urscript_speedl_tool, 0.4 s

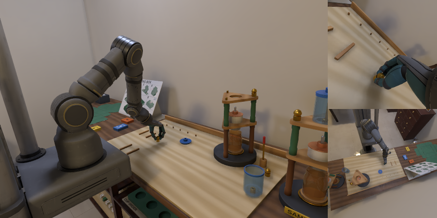R -68 447 951, 1 100 0, 89 -1 46, 9, tips 13 27 104, 19 49 105, 3 50 105. Base. Camera 492, -2 30 95, 100 8 0

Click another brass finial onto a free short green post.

speedl(in_tool([-0.093, 0.105, -0.166, 0.00, 0.00, 0.00]), a=5)
rq_move(255)
set_thumb([0.000, 0.000, 0.000])
set_index([0.000, 0.000, 0.000])
set_middle([0.000, 0.000, 0.000])
set_base([0.000, 0.000, 0.000])
